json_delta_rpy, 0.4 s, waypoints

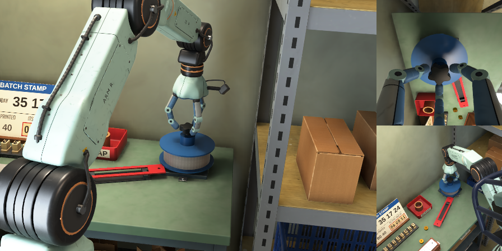R 518 -262 129, 0 0 -100, -77 64 0, 48, tips 0 -31 146, 28 16 146, -28 16 146. Base. Camera -643 -159 659, 91 -8 -41, -6 -100 5

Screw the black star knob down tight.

{"arm": {"position": {"x": -0.4, "y": -0.2, "z": 0.0}, "rotation": {"roll": -0.2, "pitch": 0.3, "yaw": -4.8}, "grip": 0.19, "thumb": {"thumb_x": 0.0, "thumb_y": 1.0, "thumb_z": 0.1}, "index": {"index_x": -2.0, "index_y": -2.3, "index_z": 0.2}, "middle": {"middle_x": 6.0, "middle_y": -3.0, "middle_z": 0.0}}, "base": {"forward": -0.1, "left": 0.0, "turn_left": 0.0}}
